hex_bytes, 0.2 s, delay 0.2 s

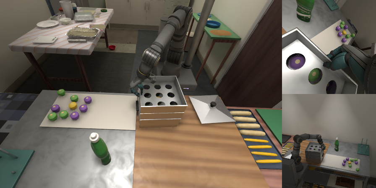R 12 501 472, 31 95 0, -95 31 -3, 1, tips 13 32 105, 21 45 106, 6 45 105. Base. Camera 1554, 3 73 68, 100 -4 0

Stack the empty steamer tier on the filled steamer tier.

800800800800800800DD27FF7B87FB8008537FA8008377FF800800800
